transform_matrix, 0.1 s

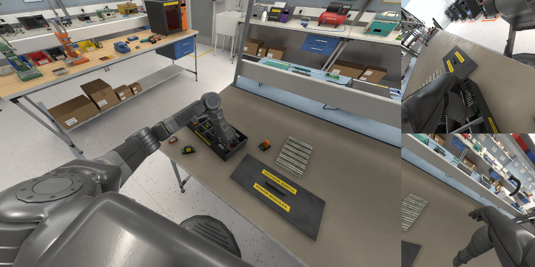R 381 -424 1173, 0 0 -100, 88 -48 0, 96, tips 15 -12 123, 21 106 124, 4 106 125, -13 107 122, -28 104 102. L 438 87 900, 0 0 -100, 44 90 0, 17, tips 15 -24 124, 15 -68 125, 7 -45 63, -10 -42 56, -22 -42 51. Base. Head 23 49. Camera 70 29 1422, 59 26 -76, 40 -92 -1
right matrix: 0.476 0.879 -0.003 0.381 0.879 -0.476 -0.001 -0.424 -0.002 -0.003 -1.000 1.173; gripper: 0.096; thumb: 0.015 -0.012 0.123; index: 0.021 0.106 0.124; middle: 0.004 0.106 0.125; ring: -0.013 0.107 0.122; little: -0.028 0.104 0.102
left matrix: -0.899 0.438 0.000 0.438 0.438 0.899 -0.004 0.087 -0.002 -0.004 -1.000 0.900; gripper: 0.017; thumb: 0.015 -0.024 0.124; index: 0.015 -0.068 0.125; middle: 0.007 -0.045 0.063; ring: -0.010 -0.042 0.056; little: -0.022 -0.042 0.051
base: 0.000 0.000 0.000
head: 0.410 0.855

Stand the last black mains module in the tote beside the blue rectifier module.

right matrix: 0.476 0.879 -0.003 0.381 0.879 -0.476 -0.002 -0.424 -0.003 -0.002 -1.000 1.173
left matrix: -0.899 0.438 0.001 0.438 0.438 0.899 -0.005 0.087 -0.002 -0.004 -1.000 0.900; gripper: 0.022; thumb: 0.015 -0.021 0.124; index: 0.015 -0.071 0.125; middle: 0.007 -0.044 0.066; ring: -0.010 -0.042 0.058; little: -0.022 -0.042 0.052
